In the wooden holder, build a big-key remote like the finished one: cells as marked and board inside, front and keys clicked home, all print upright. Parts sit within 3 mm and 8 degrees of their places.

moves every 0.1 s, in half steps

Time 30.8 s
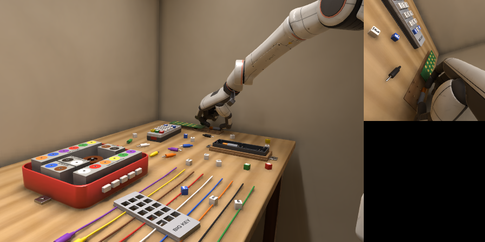C512 R536571527522589539413500549023t523536655i523599657m509561605r486557594l470555584e586470400

Rt500505498i501493497m500500497r500501497l500500498
Rt501509497i502490496m500499495r500500496l501500496
Rt501511496i502489496r500500496l501501496
R502494498m500500495r500500496l501501496
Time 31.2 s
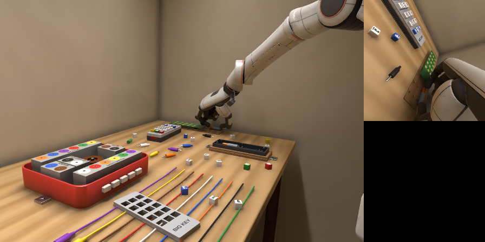C512 R536571527522589539413500549023t523535655i524599656m509561601r486557590l470556581e586471400

R500486498t501512496m500500495r500500496l501501496
R500474500r500501496
R486462502500508502500m500500496r500501496l500501497
R466454506500520508500m500500496r500501496l500501497
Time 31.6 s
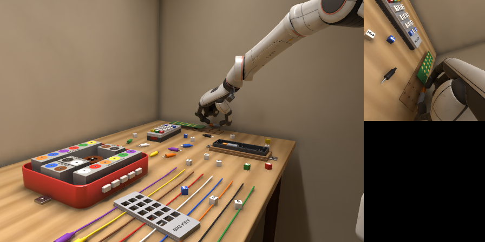C512 R535566527522590538414500551023t523535655i524599656m509561596r486558585l470557577e585469399

R454460502502528510500
R462478490502528508500m500501496r499501497l500501497
R470490478500528506500
R474494472500526504500m500502498r499502498l500501498
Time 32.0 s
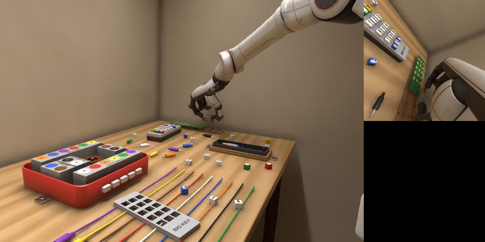C512 R527561525524591533427495568024t523535655i524599656m509562591r486558581l469558573e580467396

R472494472502526504500
R474496472502526504500m500502499r500502498l500501499
R474496466500530506500
R476496456500534506500
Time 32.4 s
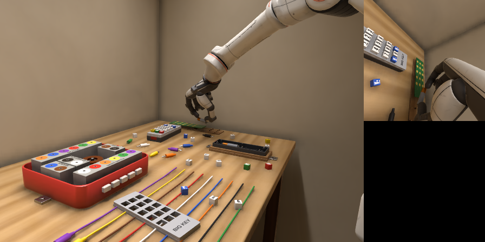C512 R521561519526592528443491581025t523535655i524599656m509564589r486560580l469560572e574464392

R476496446502536504500
R476498442500536504500
R476498432500542506500
R478500406500556508500
